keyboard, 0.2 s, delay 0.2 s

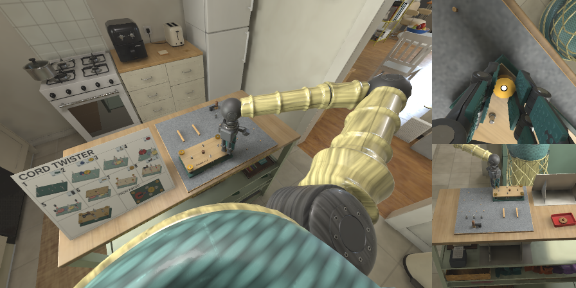R 60 604 489, 0 100 0, -51 0 -86, 24. Base. Head -36 50. Camera 1593, 0 76 65, 100 0 0

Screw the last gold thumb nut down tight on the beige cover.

> e20 x24
